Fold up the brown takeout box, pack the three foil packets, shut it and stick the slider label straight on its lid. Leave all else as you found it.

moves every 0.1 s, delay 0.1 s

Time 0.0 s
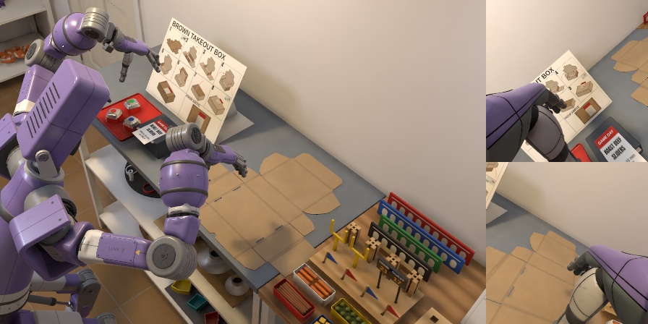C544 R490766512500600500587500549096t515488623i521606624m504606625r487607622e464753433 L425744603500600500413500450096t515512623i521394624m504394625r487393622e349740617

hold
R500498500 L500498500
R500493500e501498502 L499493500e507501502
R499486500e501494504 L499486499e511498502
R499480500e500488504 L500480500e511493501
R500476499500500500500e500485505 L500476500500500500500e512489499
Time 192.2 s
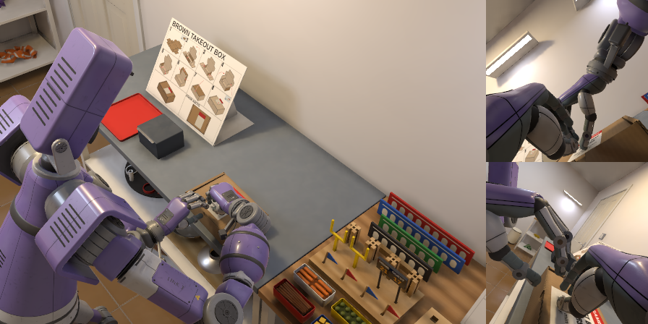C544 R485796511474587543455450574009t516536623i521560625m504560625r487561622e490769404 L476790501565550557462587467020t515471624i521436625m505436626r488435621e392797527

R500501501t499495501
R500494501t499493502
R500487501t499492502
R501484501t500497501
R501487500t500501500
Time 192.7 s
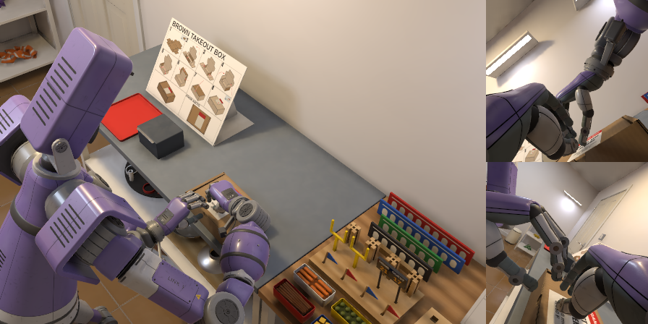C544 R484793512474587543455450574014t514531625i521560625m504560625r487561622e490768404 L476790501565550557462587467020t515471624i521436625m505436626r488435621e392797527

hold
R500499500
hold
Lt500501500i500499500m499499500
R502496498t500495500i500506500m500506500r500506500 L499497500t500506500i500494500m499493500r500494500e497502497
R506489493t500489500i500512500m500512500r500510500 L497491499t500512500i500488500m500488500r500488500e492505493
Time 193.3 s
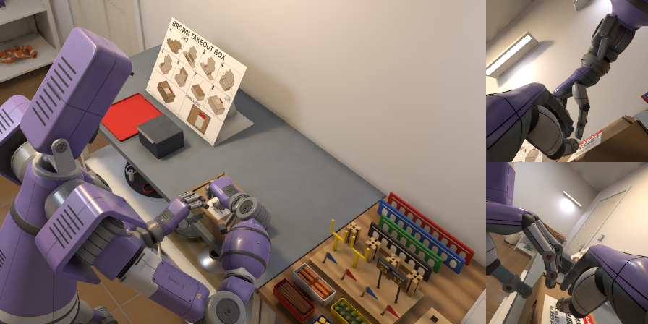C544 R485790511474587543455450574013t515533625i521560625m504560625r487561622e491767404 L476790501565550557462587467022t515471624i521435625m504435626r488435621e392797527

R511483488500501500500t500484500i500516500m500516500r500515500 L494485498t500516500i500484500m500485500r500488501e492505493
R514480484499502500500t500482500i500518500m500517500r500518500 L493482498t500516500i500484500m500485500r500486501
R518482479499503499500t500485500i500515500m500514500r500516500 L493480499499499501500r500489500
R522486475498505499500i500509500m500509500 L493479501497497502500
R524489472497507499500 L493480502496496504500e499505482
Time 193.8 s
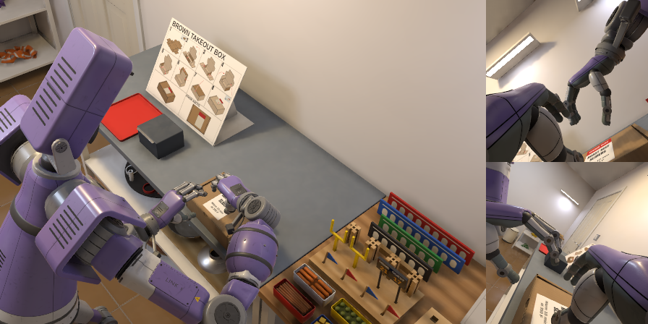C544 R493781502477587543458452577059t514510625i521585625m504584625r487585622e492759396 L473780500563552557462585465062t515491624i521415625m504415626r487415622e391799523

R524489472497507499500 L494484504495495505500e498506478
R524489472497507499500 L494486504494494506500
R525489473497507499500 L495487505494494506500e512498488
R524490473497507499500 L496488505494495505500e517495495
R522491475497506499500 L497489504495495504500e518494497
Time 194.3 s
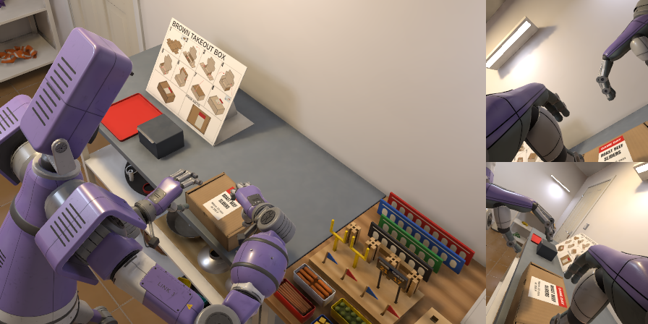C544 R505775488484590541467456584062t514508625i521585625m504585625r487586622e490751386 L470773502553563557457578453063t515492624i521414625m504415626r487414621e392800515

R520492478498505499500 L497491503496496504500e516494497
R516493482498504499500 L497492503497497503500e514494499
R510496489499503499500 L498495502498498502500e510496500
R505498495
hold
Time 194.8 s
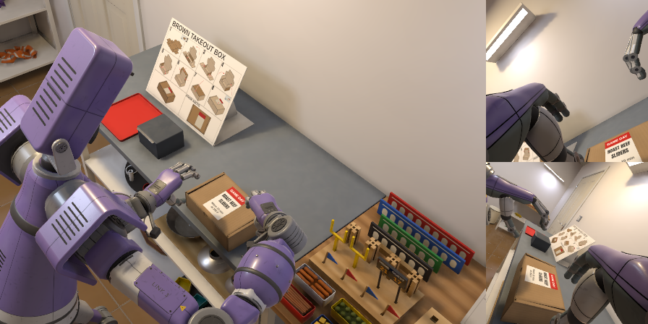C544 R513772479488591539473459587062t514508625i521585625m504585625r487586622e487743379 L468770504546569556456572446063t515492624i521414625m504415626r487414621e400798515

R500500500
hold
hold
hold
hold
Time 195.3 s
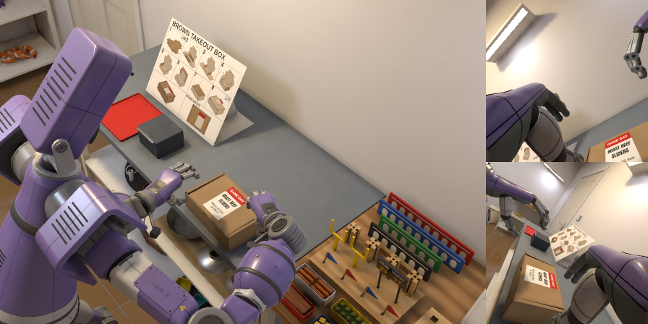C544 R513772478488591539473459587062t514508625i521585625m504585625r487586622e487743379 L468770504546569556456572446063t515492624i521414625m504415626r487414621e400798514

hold
hold
hold
hold
hold
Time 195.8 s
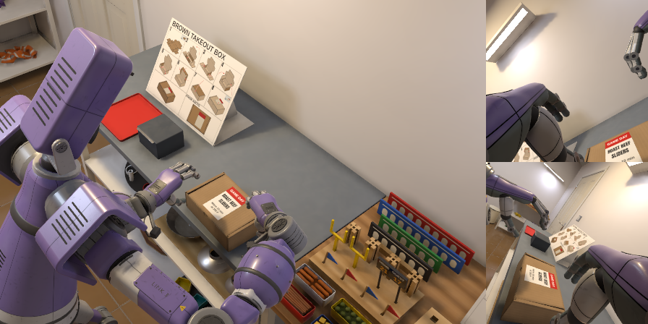C544 R513772479488591539473459587062t514508625i521585625m504585625r487586622e487743379 L468770504546569556456572446063t515492624i521414625m504415626r487414621e400798514

done
